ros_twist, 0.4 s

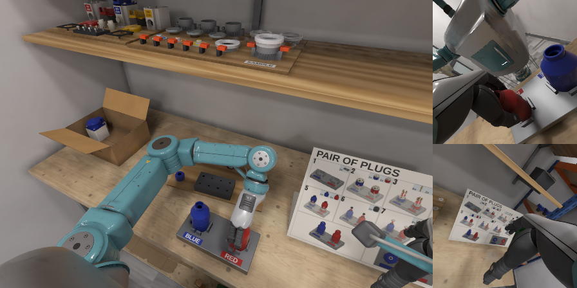R 491 -75 342, 9 11 -99, 99 6 10, 96, tips 15 -12 123, 21 106 124, 4 106 125. L 415 177 102, -1 -1 -100, 83 55 -1, 53, tips 16 -11 124, 21 -79 125, 3 -79 126. Base. Camera 202 -31 668, 42 64 -65, 84 -55 0

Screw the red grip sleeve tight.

right_twist: {linear: {x: 0.000, y: 0.000, z: 0.000}, angular: {x: 0.00, y: 0.00, z: 0.00}}
right_gripper: {position: 0.096}
right_thumb: {thumb_x: 0.000, thumb_y: 0.000, thumb_z: 0.000}
right_index: {index_x: 0.000, index_y: 0.000, index_z: 0.000}
right_middle: {middle_x: 0.000, middle_y: 0.000, middle_z: 0.000}
left_twist: {linear: {x: -0.002, y: -0.002, z: 0.000}, angular: {x: -0.01, y: -0.01, z: 0.61}}
left_gripper: {position: 0.061}
left_thumb: {thumb_x: 0.001, thumb_y: 0.012, thumb_z: 0.000}
left_index: {index_x: 0.000, index_y: -0.014, index_z: 0.000}
left_middle: {middle_x: -0.001, middle_y: -0.015, middle_z: 0.001}
cmd_vel: {linear: {x: 0.000, y: 0.000}, angular: {z: 0.000}}
